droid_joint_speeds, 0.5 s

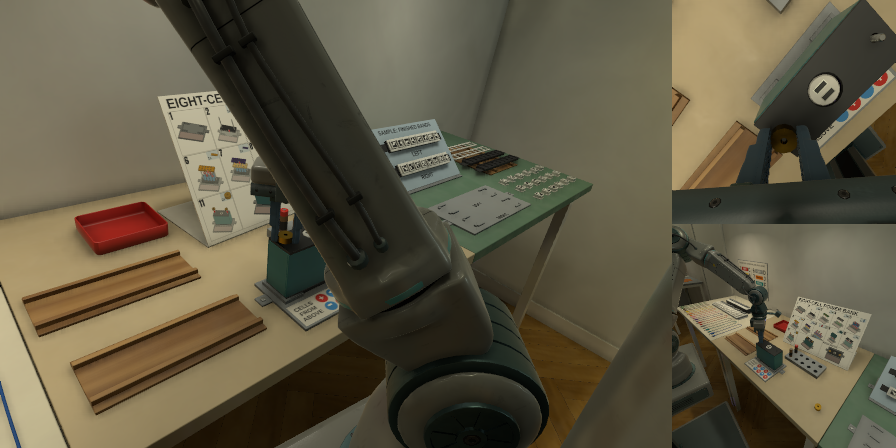R joints -50 37 -77 123 45 56 164, 448 -68 923, 0 0 -100, -60 -80 0, 23. Torso joints 470. Camera -66 250 1282, 68 -55 -48, -58 -81 12

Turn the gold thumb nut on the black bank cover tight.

[0.09, -0.20, 0.20, 0.00, -0.22, -0.15, -0.79, 0.67, 0.000]
